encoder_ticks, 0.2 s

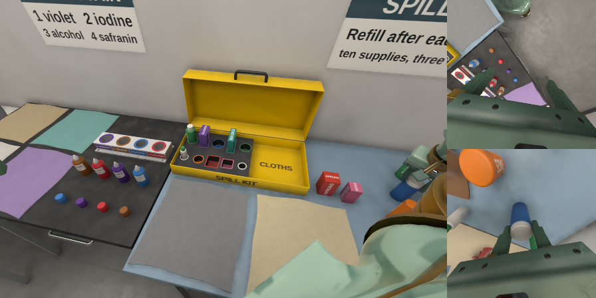R joints 83 124 -112 99 -119 60 -132, 112 -701 79, 3 -24 -97, 99 13 0, 42. L joints 108 43 -87 95 145 -126 98, 484 225 319, 0 0 -100, 0 100 0, 110. Torso joints 381. Base. Head -31 46. Camera 120 -42 569, 59 -36 -72, -52 -85 0
2996,3464,779,3180,694,2726,550,42,3276,2540,1059,3131,3697,616,3159,110,381,0,0,2048,1690,2570

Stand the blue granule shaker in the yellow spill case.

2997,3466,779,3182,692,2724,553,38,3276,2540,1059,3131,3697,616,3159,110,381,0,0,2048,1691,2570
